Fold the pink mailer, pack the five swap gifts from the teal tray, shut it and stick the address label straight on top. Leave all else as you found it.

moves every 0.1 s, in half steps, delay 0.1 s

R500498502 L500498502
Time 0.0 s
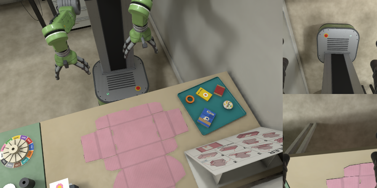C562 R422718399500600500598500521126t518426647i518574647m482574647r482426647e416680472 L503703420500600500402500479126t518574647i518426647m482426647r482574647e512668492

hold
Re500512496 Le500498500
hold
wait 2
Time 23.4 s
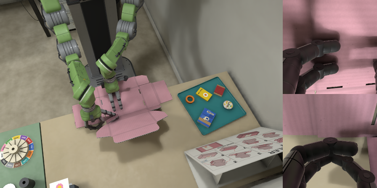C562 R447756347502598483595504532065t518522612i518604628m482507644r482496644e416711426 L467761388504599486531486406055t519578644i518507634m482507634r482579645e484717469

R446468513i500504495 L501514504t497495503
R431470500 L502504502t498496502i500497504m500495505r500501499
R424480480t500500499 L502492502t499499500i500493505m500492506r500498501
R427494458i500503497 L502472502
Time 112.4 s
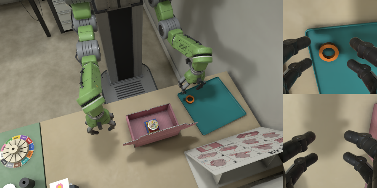C562 R462726333500600500596500529040t519472647i518528647m482528647r482473646e447687405 L567741392500600500595500532054t519535646i518465646m482464646r482536646e540705460

hold
hold
L507520483i500501500m500501500r500499500
L513544464t500496500i500507499m500506499r500494500e513514468
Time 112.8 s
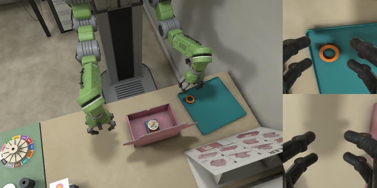C562 R461726333500600500596500529040t519472647i518528647m482528647r482473646e447687405 L567743391500600500595500531054t519535646i518465646m482465646r482536646e540706459

L514552462t500498500i500502500m500502500r500498500
L510550469t500498500i500503500m500503500r500497500
L506544483t500493499i500509499m500509499r500491499
L501538496t500498500i500503500m500503500r500497500
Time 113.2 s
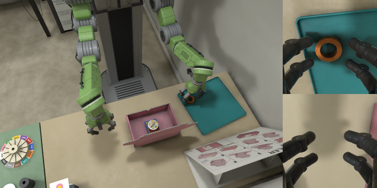C562 R462726333500600500596500529040t519472647i518528647m482528647r482473646e447687405 L570753384500600500595500532048t519533646i518468646m482468646r482532646e542709454

L499522504t500501501i500498501m500499501r500501501
Lt500503501m500495501
hold
Li500496500r500502500
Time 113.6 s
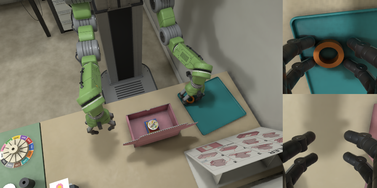C562 R461726333500600500596500529040t519472647i518528647m482528647r482473646e447687405 L570757385500600500595500532045t519532647i518470647m482469647r482531647e542711455

L500500500t500497500i500502500m500503500r500497500
Lt500491500i500509500m500509500r500492500
Lt500488500i500512500m500512500r500488500
Lt500489500i500512500m500512500r500488500
Lt500495499i500506499m500506499r500494499
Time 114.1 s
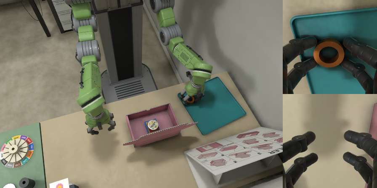C562 R462726333500600500596500529040t519472647i518528647m482528647r482473646e447687405 L570757384500600500595500532032t519524647i518476647m482475647r482525647e542711455

Lt500494497i500511496m500511496r500489496
L500498502t500490495i500516493m500517493r500483493
L500480502i500515494m500516494
L498458498i500513496
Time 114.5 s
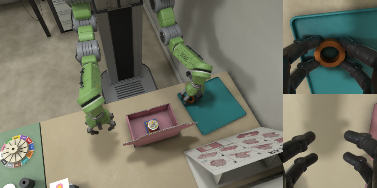C562 R462726333500600500596500529040t519472647i518528647m482528647r482473646e447687405 L570757384500600500595500532023t519520646i518480646m482478646r482523646e542711455

L491438482t499492497i500512496
L484430460
Re500502498 L475432432m500515495e508444432
L467440412502502500500
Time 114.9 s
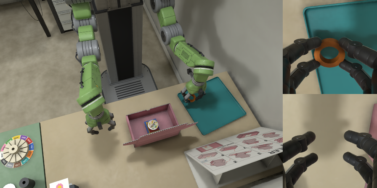C562 R462726333500600500596500529040t519472647i518528647m482528647r482473646e447687405 L568745380500600499595500532022t519519645i518481645m482478646r482522646e543705450

L451450410
L433462419500502500500
L413474434
L398488449
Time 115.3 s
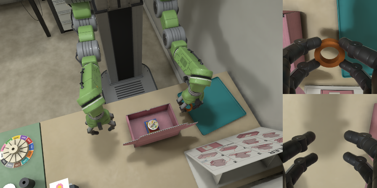C562 R462727333500600500596500529040t519472647i518528647m482528647r482473646e447687405 L558735361500600501595499530023t519519645i518480645m482478646r482522646e542694433

L390496459
L389498461
L391502462
L397508463498502502500
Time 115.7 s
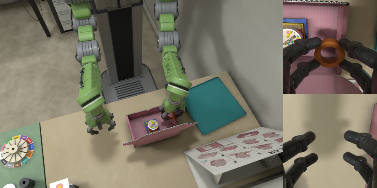C562 R461726333500600500596500529040t519472647i518528647m482528647r482473646e447687405 L536733350501600501595499530023t519519645i518480645m482478646r482522646e533692424

L424530474
L456552487
L482556496
L496542501
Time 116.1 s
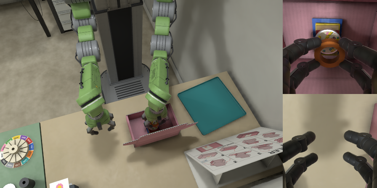C562 R461727333500600500596500529040t519472647i518528647m482528647r482473646e447687405 L519739344501600501596499529023t519519645i518480645m482478646r482522646e526692419

L501524504
hold
L502500502
hold
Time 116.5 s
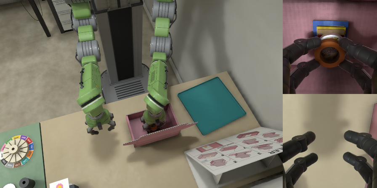C562 R461726333500600500596500529040t519472647i518528647m482528647r482473646e447687405 L518746344500600500596500529023t519519645i518480645m482478646r482522646e526695420

R502496502500496500500t500502500i500498500m500498500r500501501 L502498502t500495498i500509497m500512496r500488496
R504488501498480498500t500504499i500495499m500495499r500504500 Lt500498499i500503499m500504499r500496499
R506480501499464496500t500501500i500498500m500498500r500501500 L501496504t500501500i500499500m500499500r500501500
R506474501497456495500 L501494504t500501500i500499500r500501500
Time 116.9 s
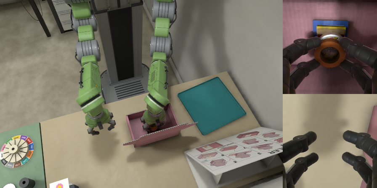C562 R462725333502600500591499542034t519475646i518525646m482525646r482475646e446685405 L518745344500600500596500529025t519520645i518479645m482477646r482524646e526695420

R506472501497454495500 L502486502t500502500i500498500m500498500r500501500
R506474501497456495500 L509454506498506500500t500502500i500498500m500498500r500501500
R506476499497456495500 L522420511498514500500t500506500i500494500m500495500r500505500
R507476497496456497500 L553416523498532502500t500509501i500489501m500491500r500509500
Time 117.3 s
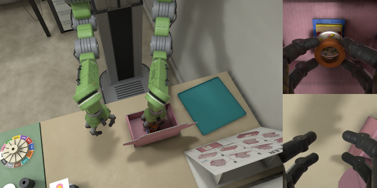C562 R463719332506600499571497570036t519474647i518526647m482526647r482474646e446681405 L520736344500600499597500525031t519523646i518476646m482474647r482526646e527693420

R509474498496454497500 L585430533495550503500i500491501m500493500r500507500
R511474496497454495500 L606442542495560503500t500505501m500496500r500503500
R512476492497456495500 L612446543495566503500
R510478490499456496500 L611448545495568503500
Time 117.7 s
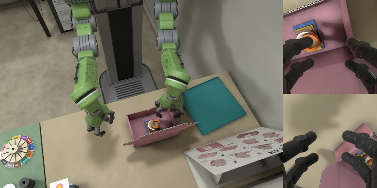C562 R465715331509600499547497588036t519474647i518526647m482526647r482474646e446677404 L537724351497600495599503490047t519531647i518468647m482468647r482532646e534690425

R511480486497456495500 L612448543496566501500
R513484474497456495500 L607450536496566501500
R517488465497456495500 L599454524495566503500
R521492455497456495500 L582468488493568503500
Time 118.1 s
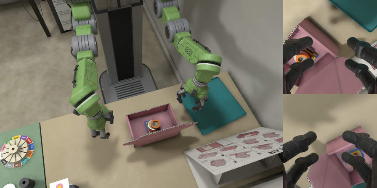C562 R468711326512599501516497599036t519474647i518526647m482526647r482474646e447672400 L560713359492599493582503443047t519531647i518468647m482468647r482532646e544681432

R524496450497458495500 L557482448494566501500
R526498442497460495500 L537494418494562501500
R529502438495464495500 L519502406493556503500
R539508457495472497500 L493508425494538501500
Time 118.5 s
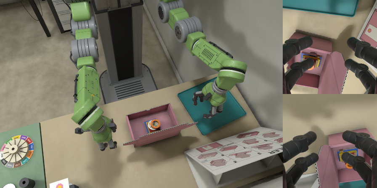C562 R474711314514599505484498599036t519474647i518526647m482526647r482474646e449665388 L571711347486599495547502412048t519531647i518468647m482468647r482532646e553670422

R548512483496482497500 L466512454494520499500
R552514506 L452514476
R549514518 L449514488
R549516522498500500500 L449516490
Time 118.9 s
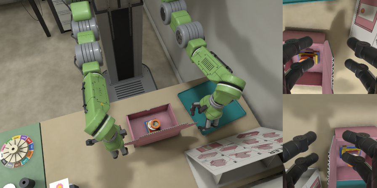C562 R484714311515599505473499596036t519474647i518526647m482526647r482474646e454663382 L565714336485599495534500406048t519532647i518468647m482468647r482532646e553667413

R545516517 L453516489
R528512512e516522501 L471510492
hold
L497498504
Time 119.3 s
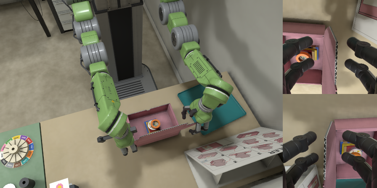C562 R492717314515599505473500596036t519474647i518526647m482526647r482474646e459667384 L557717334486599495534500406048t519532647i518468647m482468647r482532646e548670412

R499494504
hold
hold
hold
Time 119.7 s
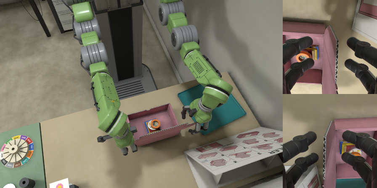C562 R492717314515599505473500596036t519474647i518526647m482526647r482474646e459668384 L557717334485599494534500406048t519532647i518468647m482468647r482532646e548671412

R500498502
R499498504
hold
hold
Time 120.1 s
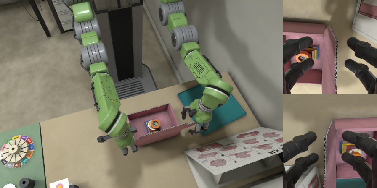C562 R492717314515599505473500596036t519474647i518526647m482526647r482474646e459668384 L557717334485599494534500406048t519532647i518468647m482468647r482532646e548671412

hold
Rt500505500i500495500m500495500r500504500 Lt500495500i500505500m500505500r500495500
hold
Rt500505500i500495500m500495500r500504500 Lt500495500i500505500m500505500r500495500
Rt500505500i500495500m500495500r500504500 Lt500495500i500505500m500505500r500495500
